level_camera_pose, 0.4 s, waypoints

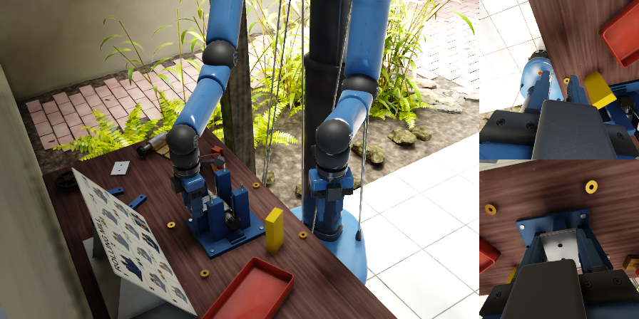R -187 864 959, 0 100 0, -49 0 87, 51. L 161 797 837, 0 100 0, -100 0 -4, 30. Base. Camera 1778, -4 60 80, 100 7 0
R453716490500600500451500587051 L540699459500600500400500496030 B500500500

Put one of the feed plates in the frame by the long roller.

R454721490501600501452499588041
